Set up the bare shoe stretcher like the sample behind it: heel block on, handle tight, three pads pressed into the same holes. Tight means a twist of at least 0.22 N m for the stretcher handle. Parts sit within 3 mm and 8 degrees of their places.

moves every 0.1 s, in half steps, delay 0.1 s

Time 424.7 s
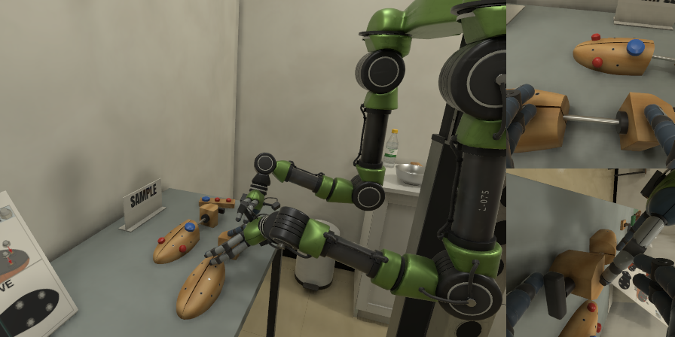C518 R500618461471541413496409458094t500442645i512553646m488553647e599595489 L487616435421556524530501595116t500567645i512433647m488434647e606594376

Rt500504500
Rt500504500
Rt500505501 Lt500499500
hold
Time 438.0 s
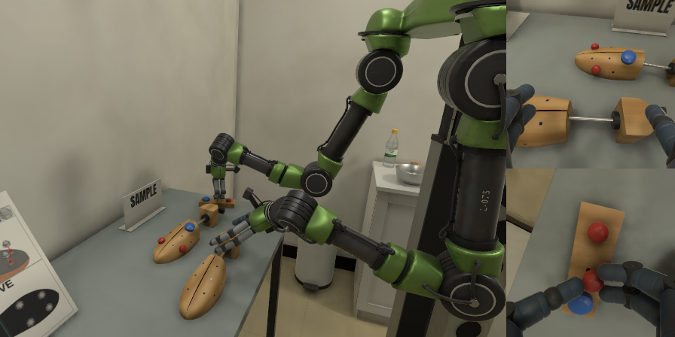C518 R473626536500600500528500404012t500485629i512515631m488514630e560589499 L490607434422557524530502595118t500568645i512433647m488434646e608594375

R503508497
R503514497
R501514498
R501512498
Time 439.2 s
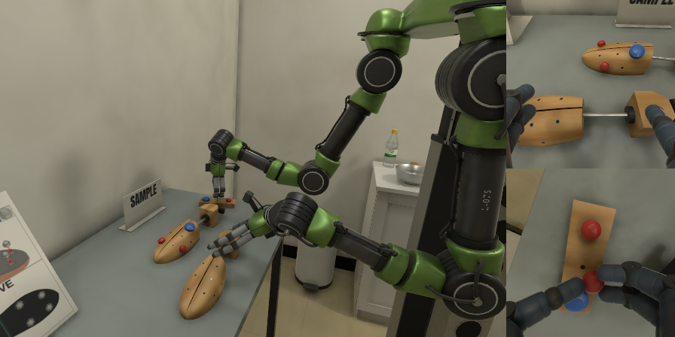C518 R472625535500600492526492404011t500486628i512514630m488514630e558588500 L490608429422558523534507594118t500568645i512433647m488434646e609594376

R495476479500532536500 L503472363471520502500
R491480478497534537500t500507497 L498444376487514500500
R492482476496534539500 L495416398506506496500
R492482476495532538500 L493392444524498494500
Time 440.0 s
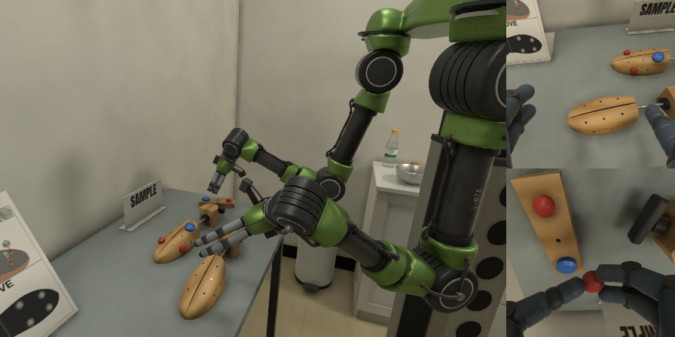C518 R469617528461592496495494400010t500486628i512514630m488514630e571592495 L489589400425559530545512589117t500567645i512433647m488434646e597595380

R491482471488530540500
R491482471486530539500 L501490504
R492482469484528539500
R492482469483526541500
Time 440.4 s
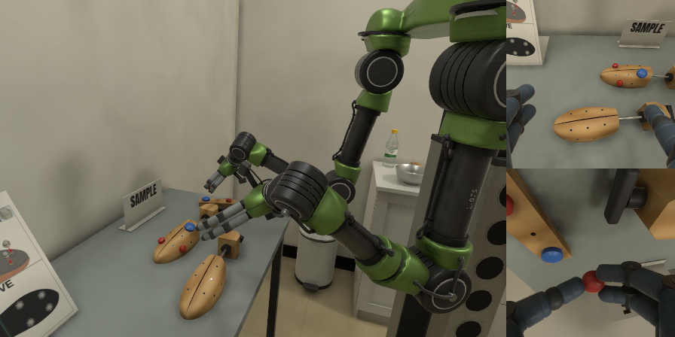C518 R466613523438579500478483404010t500486628i512514630m488514630e578594493 L489580405426558535543500590117t500567645i512433647m488434646e594595380

R493482468481526540500 L502498501
R492482469479526539500
R492480469477526540500
R493482468477524540500
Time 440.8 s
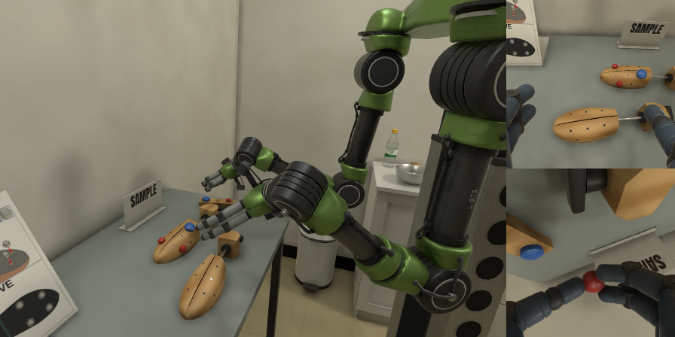C518 R464610518422563504469468411010t500486628i512514630m488514630e584595491 L489580405426557535543500590117t500567645i512433647m488434646e594595380

R493482468475524540500
R493482468474522537500
R493482468472522537500
R495482468472522537500
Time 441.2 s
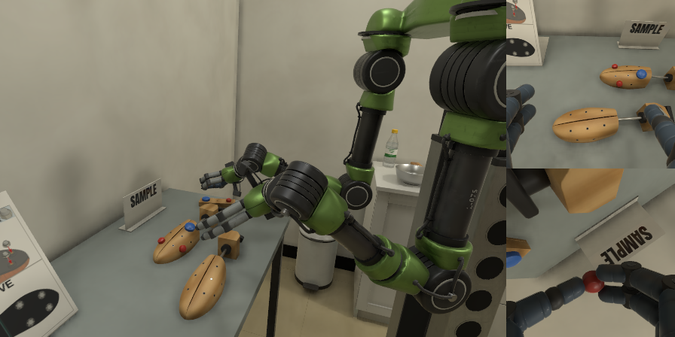C518 R462607513411545508467449421010t500486628i512514630m488514630e589595490 L489580405426557535543500590117t500567645i512433647m488434646e594595380

R495482468470522536500
R495482468468520535500
R495484468466518535500
R495484468466518535500
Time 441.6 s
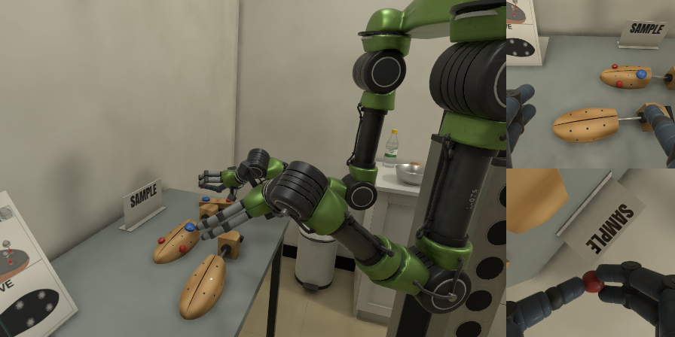C518 R461604508405528514470430435010t500486628i512514630m488514630e593595490 L489580405426557535543500590117t500567645i512433647m488434646e594595380

R496484469466518535500
R497484467465518532500
R497484467463518531500
R496486469462516529500
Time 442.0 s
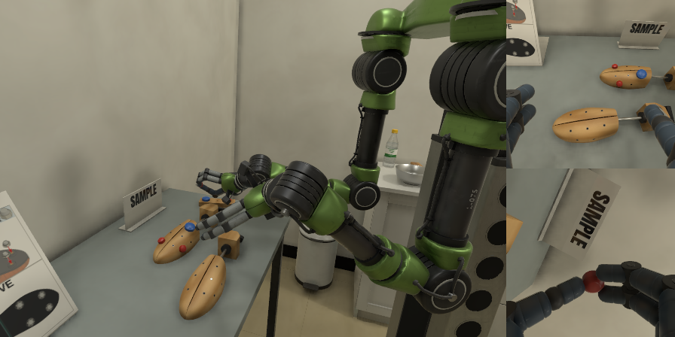C518 R460601503403512520479414453010t500486628i512514630m488514630e595595490 L489580405426557535543500590117t500567645i512433647m488434646e594595380

R496486469462516529500
R498488470460516528500
R499488468460514528500
R499490468458514527500
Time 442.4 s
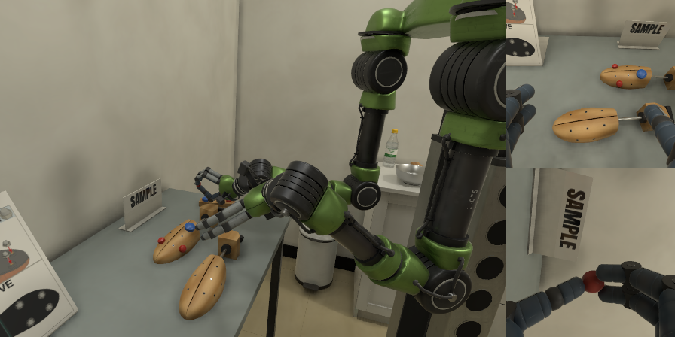C518 R459598498404501528491404474010t500486628i512514630m488514630e595595491 L489580405426557535543500590117t500567645i512433647m488434646e594595380

R499490468459514525500
R499490468457514525500
R499490468457514525500
R501490468455512524500
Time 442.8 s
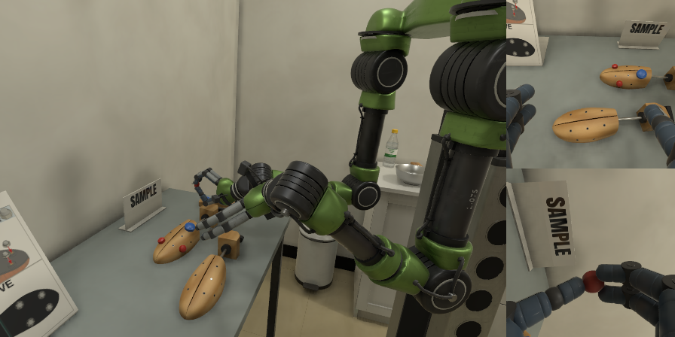C518 R459597493407495537505400498010t500486628i512514630m488514630e594595491 L489580405426557535543500590117t500567645i512433647m488434646e594595380

R501492468456512522500
R502494467454512522500
R502494467455512520500
R503494467455510520500
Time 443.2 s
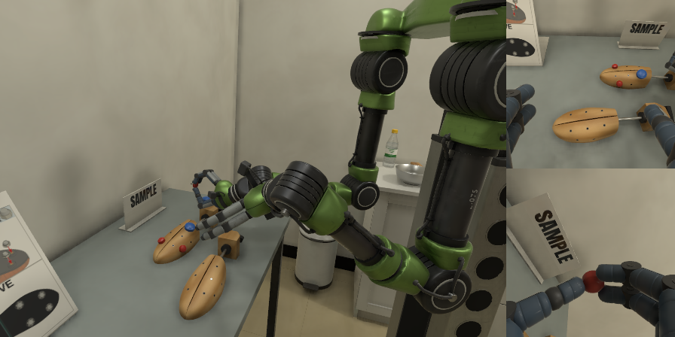C518 R458595488411493546519404522010t500486628i512514630m488514630e593595490 L489580405426557535543500590117t500567645i512433647m488434646e594595380

R505494468455510520500t500506498m500492495
R506496466453510519500
R507496464453510517500
R507498462453510517500
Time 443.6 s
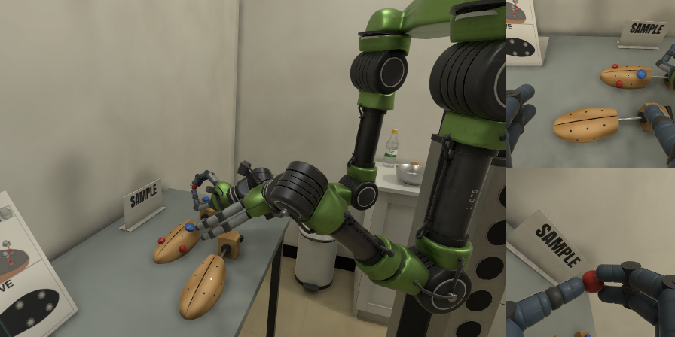C518 R459595482415496553531416544010t500486629i512513630m488514630e592595490 L489580405426557535543500590117t500567645i512433647m488434646e594595380

R508498460453510517500
R509498457453508517500
R512498455451508516500
R515500452451506516500
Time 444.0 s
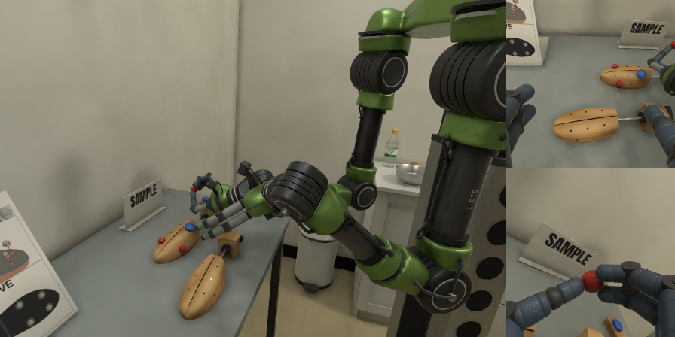C518 R460595476418503558542434562010t500486629i512513630m488514630e591595489 L489580405426557535543500590117t500567645i512433647m488434646e594595380

R516502450451506516500
R519504447452506515500
R520504445450506514500
R521506444450504514500
